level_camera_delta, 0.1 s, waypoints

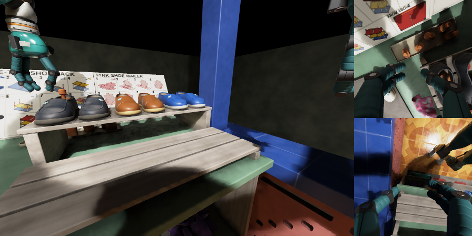R 252 0 187, -1 100 0, -74 -1 -68, 59, tips 0 -39 146, 12 37 147, -12 37 147. L -441 7 423, -3 100 5, 100 3 6, 31, tips 0 25 146, 12 -24 146, -12 -24 147. Base. Head 0 15. Camera 204, 0 26 97, 100 0 0

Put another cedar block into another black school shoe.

R500500500500500500501t500500500i500501500m500500500 L466579512502478499501t500500500i500500500m500500500 B500500499 E501501
